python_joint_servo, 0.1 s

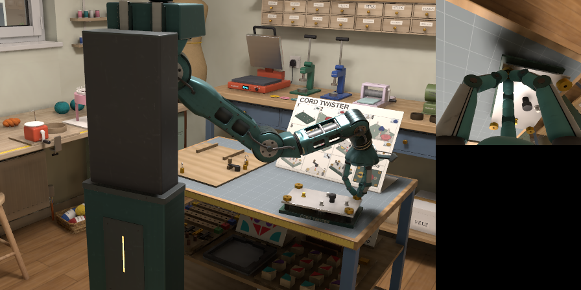R joints 61 46 65 25 -80 142, 401 -481 69, -1 0 -100, -94 34 1, 4, tips 0 -11 152, 9 5 152, -9 5 152. Torso joints 676. Base. Camera -1104 -643 651, 88 37 -29, 40 -92 2
arm.servo_j([1.060, 0.801, 1.133, 0.437, -1.394, 2.475])
arm.gripper.move(0.004)
arm.move_thumb(0.000, -0.011, 0.152)
arm.move_index(0.009, 0.005, 0.152)
arm.move_middle(-0.009, 0.005, 0.152)
torso.move(0.676)
base.move(0.000, 0.000, 0.000)

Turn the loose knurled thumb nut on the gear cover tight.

arm.servo_j([1.019, 0.752, 1.225, 0.215, -1.313, 2.822])
arm.gripper.move(0.006)
arm.move_thumb(0.000, -0.011, 0.153)
arm.move_index(0.010, 0.005, 0.152)
arm.move_middle(-0.009, 0.006, 0.153)
